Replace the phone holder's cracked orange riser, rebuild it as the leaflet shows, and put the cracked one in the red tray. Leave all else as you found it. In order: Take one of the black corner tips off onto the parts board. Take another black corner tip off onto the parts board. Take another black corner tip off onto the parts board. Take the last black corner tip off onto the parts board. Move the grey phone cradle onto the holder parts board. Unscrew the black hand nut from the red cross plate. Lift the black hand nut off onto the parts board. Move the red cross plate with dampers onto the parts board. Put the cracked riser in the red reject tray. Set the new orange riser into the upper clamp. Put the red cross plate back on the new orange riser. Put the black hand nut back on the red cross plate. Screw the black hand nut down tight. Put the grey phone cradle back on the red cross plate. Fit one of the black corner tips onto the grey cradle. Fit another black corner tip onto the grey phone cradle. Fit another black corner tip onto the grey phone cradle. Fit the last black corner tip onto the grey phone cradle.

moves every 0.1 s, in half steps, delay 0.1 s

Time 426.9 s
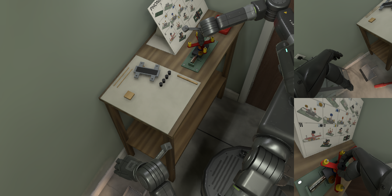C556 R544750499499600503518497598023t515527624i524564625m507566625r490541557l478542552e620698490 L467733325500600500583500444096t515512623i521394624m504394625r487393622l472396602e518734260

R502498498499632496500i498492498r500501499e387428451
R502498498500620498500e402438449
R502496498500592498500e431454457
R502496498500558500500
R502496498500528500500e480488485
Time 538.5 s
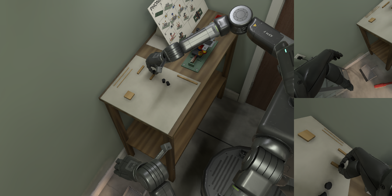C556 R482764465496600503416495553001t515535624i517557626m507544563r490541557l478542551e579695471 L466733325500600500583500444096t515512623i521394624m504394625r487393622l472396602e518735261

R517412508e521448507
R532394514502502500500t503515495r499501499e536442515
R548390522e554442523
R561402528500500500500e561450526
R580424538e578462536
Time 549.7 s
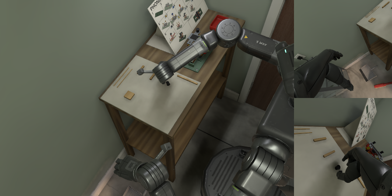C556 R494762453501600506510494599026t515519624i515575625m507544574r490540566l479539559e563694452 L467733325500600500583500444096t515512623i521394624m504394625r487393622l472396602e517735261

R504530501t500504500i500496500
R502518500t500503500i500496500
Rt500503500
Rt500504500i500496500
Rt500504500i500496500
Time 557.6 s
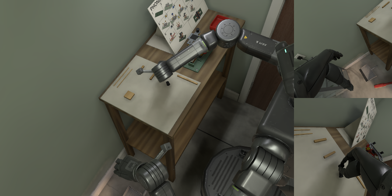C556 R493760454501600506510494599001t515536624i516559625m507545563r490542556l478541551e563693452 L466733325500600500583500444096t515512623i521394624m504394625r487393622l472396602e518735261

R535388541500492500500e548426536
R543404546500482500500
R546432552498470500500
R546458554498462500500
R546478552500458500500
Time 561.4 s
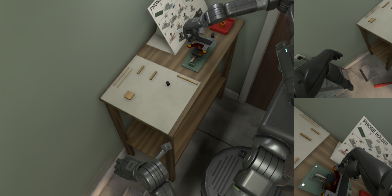C556 R530742496495600503416494554002t516535624i516560625m507545563r489543556l478542551e631687490 L467733325500600500583500444096t515512623i521394624m504394625r487393622l472396602e518735261

hold
hold
Rt500515495
hold
hold
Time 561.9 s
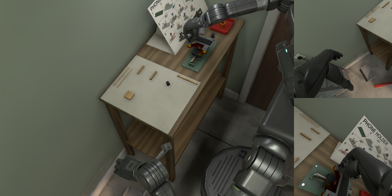C556 R530742496495600503416494554002t516535624i516560625m507545563r489543556l478542551e631688490 L467733325500600500583500444096t515512623i521394624m504394625r487393622l472396602e518735261

R502502500t503522492i504480492
R502506500t503524490i504478490
Rt503524490i504477490
hold
Rt506523490
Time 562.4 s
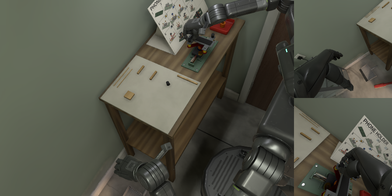C556 R530743496495600503416494554000t513537624i518560625m507545563r489543556l478542551e631688490 L467733325500600500583500444096t515512623i521394624m504394625r487393622l472396602e518735261

Rt506524490
hold
hold
R502504500t505528488i505474488m500501500
R502506500t505529487i505473487
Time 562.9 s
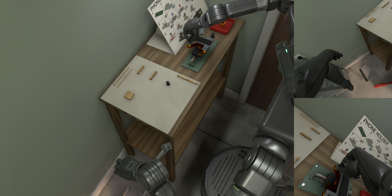C556 R530743496495600503416494554001t515536624i516560625m507544563r489543556l478542551e631688490 L467733325500600500583500444096t515512623i521394624m504394625r487393622l472396602e518735261

R502508500
R502512502
hold
R504510502
hold
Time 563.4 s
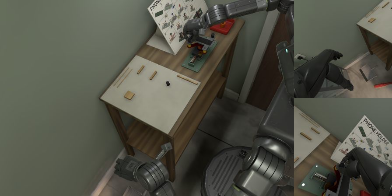C556 R530743496495600503416494554001t515536624i517560625m507545563r489543556l478542551e631688490 L467733325500600500583500444096t515512623i521394624m504394625r487393622l472396602e518735261

hold
Rt506529487i504472487
hold
hold
R502514500t506530485i505470485
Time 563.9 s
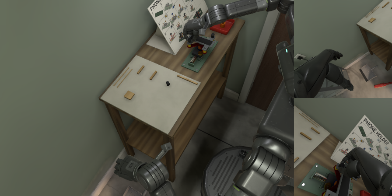C556 R530743496495600503416494554001t515537624i516560625m507545563r489543556l478542551e631688490 L467733325500600500583500444096t515512623i521394624m504394625r487393622l472396602e518735261

R504520502
R504520502
R504518502
hold
hold
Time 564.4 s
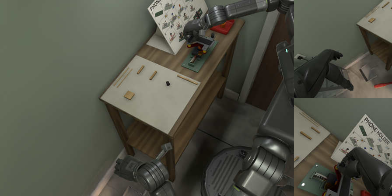C556 R530744496494600503416494554000t516538623i516560625m507545563r489543556l478542551e631689490 L467733325500600500583500444096t515512623i521394624m504394625r487393622l472396602e518735261

R504518501t506529486i506468484
R504524502
hold
Rt504529486
hold
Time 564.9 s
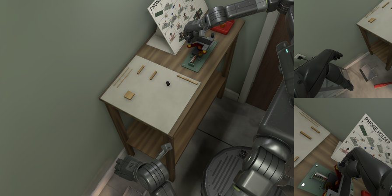C556 R530745496494600503416493554000t517538623i516560625m507545563r489543556l478542551e632689490 L467733325500600500583500444096t515512623i521394624m504394625r487393622l472396602e518735261

hold
R504514502t502515494i503483493
R504508501t501500500i500499500
Rt500499500i500501500
R502508502t500499500i500501500
Rt500498500i500502500
R502502502t500497500i500502500
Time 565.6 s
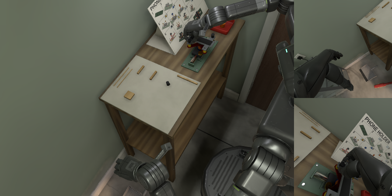C556 R530745496495600503416494554002t517536623i515562625m507545563r489543556l478542551e632689490 L467733325500600500583500444096t515512623i521394624m504394625r487393622l472396602e518735261

R502482500t499488500i500509500m500498503r500499504l500499503
R500458500502498500500t498483501i499514500m500499504
R493442489508492499500t498487501i499511500m500498508r501497504l501498506e497470494
R487444474517484496500t499495501i500502501m500499507r500499505l500499503
R479462461523478495500t499500500i500497500m499500506r500499505l500500503
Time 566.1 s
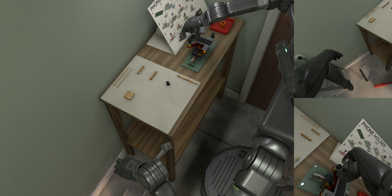C556 R529738495495600506414493551024t515520624i515576625m507543570r490540561l478540556e632687490 L467733325500600500583500444096t515512623i521394624m504394625r487393622l472396602e518735261

R473480456525474493500r500501503l500500502
R474494454527472493500t500501500r500500502
R474498454527472493500l501500501
R476500455527472495500r500500501l501500501
R476500455527472495500r500500501
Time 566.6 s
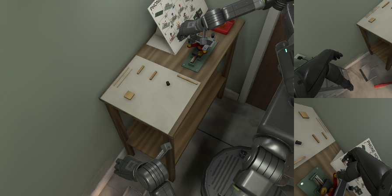C556 R523734485497596527405489529022t515521624i515573625m506543574r490540565l478540558e624682488 L467733325500600500583500444096t515512623i521394624m504394625r487393622l472396602e518735261

R476500455527472495500l500499501e463484489
R476500455527472493500e459482487
R476500455527472493500e460480485
R476504455527472493500
R476504455527472495500
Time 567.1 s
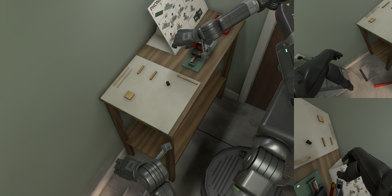C556 R516734475494588547400491504022t515521624i515573625m506543574r490540566l478539559e615678485 L467733325500600500583500443096t515512623i521394624m504394625r487393622l472396602e518735261

R474506452527472495500
R472518448527472493500
R469532444527472493500
R465554439521478497500e427512473
R463572439514484498500
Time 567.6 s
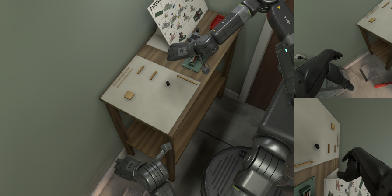C556 R508739463485576564402498479022t515521624i515573625m506543574r490540566l478539560e603677481 L467733325500600500583500444096t515512623i521394624m504394625r487393622l472396602e518735261

R465588441
R468594448
R475580459e437552472
R482560467
R492534481
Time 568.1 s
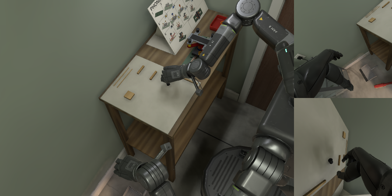C556 R500759450483573566403500474022t515521624i515573625m506543574r490540566l478539560e585687474 L466733325500600500583500444096t515512623i521394624m504394625r487393622l472396602e518735261

hold
hold
hold
hold
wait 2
R502512500t500505500i500496500
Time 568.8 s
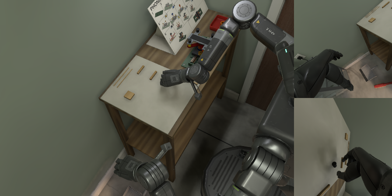C556 R499762448482573566403500474022t515521624i515573625m506543574r490540566l478539560e582690473 L467733325500600500583500444096t515512623i521394624m504394625r487393622l472396602e518735261

R502526502
R502536500t500504500i500496500
R502532500t500504500i500496500
R502522500t500504500i500496500
Rt500504500i500496500
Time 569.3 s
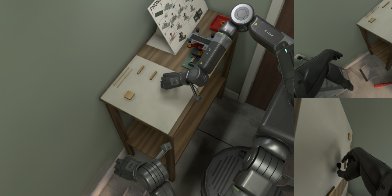C556 R499768448482573566403500474014t515527624i515568625m506543574r490540566l478539560e581694473 L467733325500600500583500444096t515512623i521394624m504394625r487393622l472396602e518735261

Rt500504500i500496500
Rt500504500i500495500
Rt500505500i500495500
R502498500t500505500i500494500
R504488501t501505500i501494500
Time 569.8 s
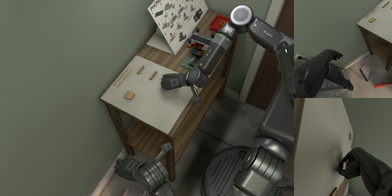C556 R499769449482573566403500474006t515532624i515563626m506543574r490540566l478539560e580695473 L467733325500600500583500444096t515512623i521394624m504394625r487393622l472396602e518735261

R504480501502500500500t501501500
Rt501505498i501494498r500500499
R502490500t500507498m500500497r500500497l501501498
Rt500506498i500496498
Rm500500497r500500497l501500497
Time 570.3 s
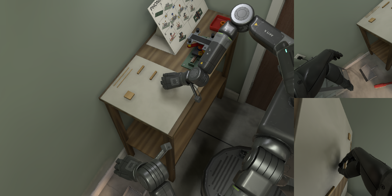C556 R499767448482572567403500474003t515534625i516560626m506544573r490540565l479539559e581694473 L467733325500600500583500444096t515512623i521394624m504394625r487393622l472396602e518735261

Rm500500497r500500497l500500498
Rr500501498l500500498
hold
hold
R501496504490500499500
R501492508480500495500e519488512
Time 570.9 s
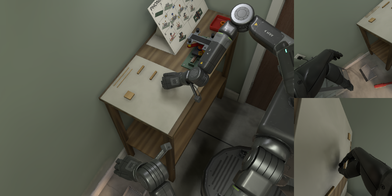C556 R499767448482573566403500474003t515534624i515560626m506544569r490541561l479540555e581694473 L467733325500600500583500444096t515512623i521394624m504394625r487393622l472396602e518735261

R500490512471500490500e524482515
R500488514465500489500
R500488514461500489500
R498488516459500489500i501495499m500500499r500500499l500501499
R498490516459500487500
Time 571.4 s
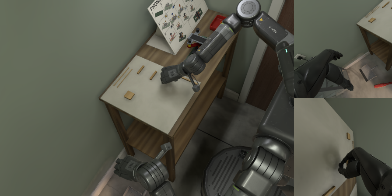C556 R499766451489589545403501474003t515534624i515560626m506544569r490541561l479540555e587691477 L467733325500600500583500443096t515512623i521394624m504394625r487393622l472396602e518735261

R498492514459500489500
R500492514459500489500
R500494516459500489500
R500494518459500489500
R498496516459500489500
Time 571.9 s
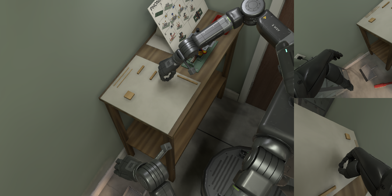C556 R498765453498599512404502473003t515535624i516560626m506544568r490541560l478541554e592692480 L467733325500600500583500444096t515512623i521394624m504394625r487393622l472396602e518735261

R500500514459500487500
R500500514459500487500
R500502514459500489500
R500502514459500489500
R500506514459500489500
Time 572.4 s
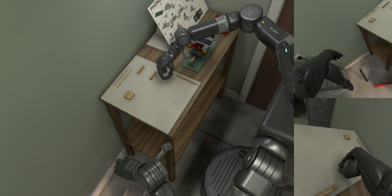C556 R498765455508597478404502473003t515535624i516560626m506544568r490541560l478541554e593704482 L466733325500600500583500444096t515512623i521394624m504394625r487393622l472396602e518735261

R498504514459500489500
R498506516459500487500
R500506514461500487500
R500512512465500489500
R501514510473500492500
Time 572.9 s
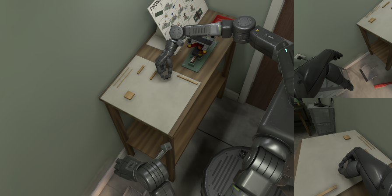C556 R498766458518583447404503472003t515535624i516560626m506544568r490541560l478541554e587715478 L466733325500600500583500444096t515512623i521394624m504394625r487393622l472396602e518735261

R501510506482500496500
hold
hold
hold
hold
hold
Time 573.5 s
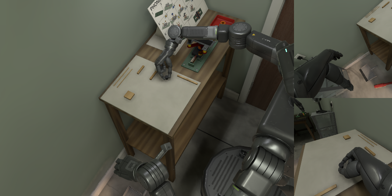C556 R497768458520577439404502472003t515535624i516560626m506544568r490541560l478541554e583720474 L467733325500600500583500444096t515512623i521394624m504394625r487393622l472396602e518735261

hold
R502502500
R502506500
R504510501
R504510501
R504508501502500498500
R502498500500500500500t501506498
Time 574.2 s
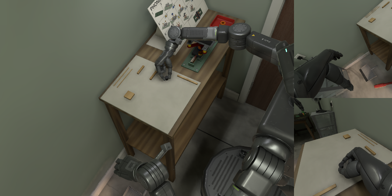C556 R497769458520577439404502472003t515535624i516560626m506544568r490541560l478541554e583721473 L467733325500600500583500444096t515512623i521394624m504394625r487393622l472396602e518735261

R502498500500500500500m500500499r500501499
hold
Ri500495498
R504498501
hold
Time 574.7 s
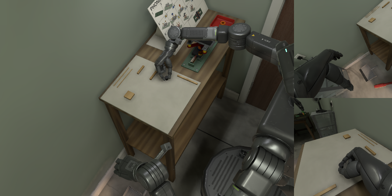C556 R497769458520577439404502472002t515535624i516560625m506544567r490542560l478541554e583721473 L467733325500600500583500444096t515512623i521394624m504394625r487393622l472396602e518735261

Rt500503499i500497499
Rt500499500i501500500
Rt500499500i500501500
Rt500499500i500502500
Rt500498500i499503500
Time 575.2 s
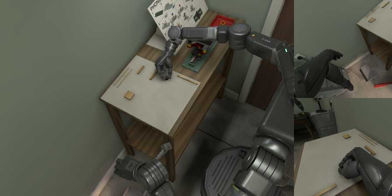C556 R497769458520577439404502472004t515533624i516561625m506544567r490542560l478541554e583721473 L467733325500600500583500444096t515512623i521394624m504394625r487393622l472396602e518735261

Rt500497500i499503500
R502486500502502500500t500490500i499510500m500500502r500500502l500500502
R502468498504504499500t500487500i500517500m500499504r500500503
R504458499510510499500i500512500m500500505
R504468499518520498500i500504500m500499503r500500502l500500502
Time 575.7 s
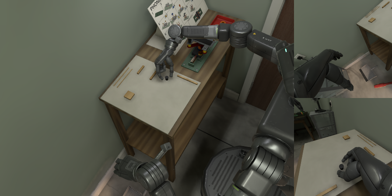C556 R497766458519578440404504474022t515522624i515575625m506543570r490542562l478541556e584719474 L466733325500600500583500444096t515512623i521394624m504394625r487393622l472396602e518735261

R506478499524528499500m500500503r500500502
R506484497526532501500
R507488495528532502500r500499502l500499501e539442527
R505490495528532502500
R504490497528530500500
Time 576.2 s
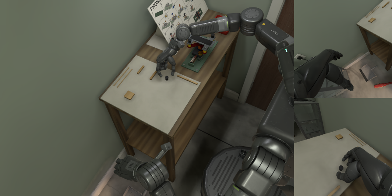C556 R498762458507589455400507498026t515518624i515576625m506543574r490541565l478540558e595709483 L467733325500600500583500443096t515512623i521394624m504394625r487393622l472396602e518735261

R504490497526530499500r500499501l501499501
R504492497526532499500
R505494495526532499500
R505494495528532500500
R503494494528532500500
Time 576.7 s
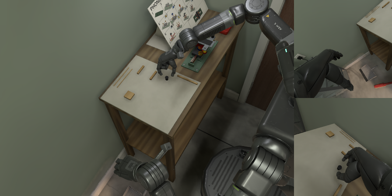C556 R498761458499597475403505525026t515518624i515576625m506543574r490540566l479539559e596692482 L467733325500600500583500444096t515512623i521394624m504394625r487393622l472396602e518735261

R503496494528532500500
R502500496528532500500
R502502496524530501500e465478471
R500504498520526501500
R502504498514518502500
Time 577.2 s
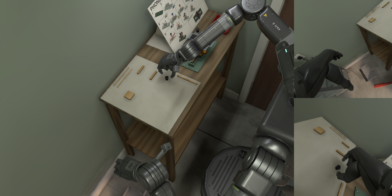C556 R498761457495600498413497549026t515518624i515576625m506543574r490540566l479539559e589682476 L466733325500600500583500444096t515512623i521394624m504394625r487393622l472396602e518735261

hold
R504500501502502500500
hold
R502498500
hold
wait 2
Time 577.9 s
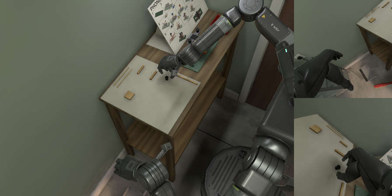C556 R498762457495600503416494554026t515518624i515576625m506543574r490540566l479539559e586681474 L467733325500600500583500443096t515512623i521394624m504394625r487393622l472396602e518735261

hold
hold
hold
R504498501
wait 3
R504512502t500504500i500495500
R504526502
R504532501t500504500i500495500
R502526500t500503500i500495500
R502516500t500503500
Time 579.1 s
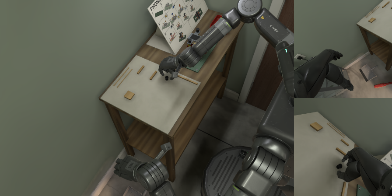C556 R498766458495600503416494554020t515522624i515571625m506543574r490540566l479539559e586684474 L467733325500600500583500444096t515512623i521394624m504394625r487393622l472396602e518735261

Rt500501500i499500500
Rt500504499i500496499m500500499r500500499
Rt500501500i500499500m500501500r499500500
Rt500501500i500498500
Rt500505499i501494499m500500499r500501498l500501499
Rt500500501i499500500m500500501r501500500l500501500
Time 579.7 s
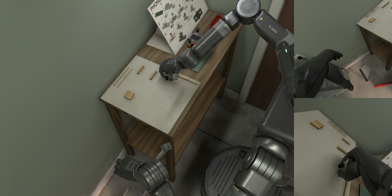C556 R498768458495600503416494554014t515526624i515567625m506544574r490540566l479539559e585686474 L467733325500600500583500444096t515512623i521394624m504394625r487393622l472396602e518735261

Rt500501500i500499500m500500501
Rt499498501i499503501m500500501r500500501l500500501
Rt500504500i500496500
R502498500502498500500
Rt500505500i500495500
Rt500504500i501496500
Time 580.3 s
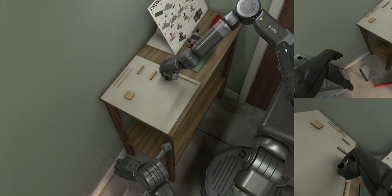C556 R498768458495600504416494553007t515530624i515562625m506544574r490540566l478540560e585686474 L467733325500600500583500444096t515512623i521394624m504394625r487393622l472396602e518735261

Rt500504500i501495500
Rt499504500i500497500
Rt500504498i500495498m500500499
Rt501510497i502489496m500500497r500500497l501500498
R502494500t502515495i503485494
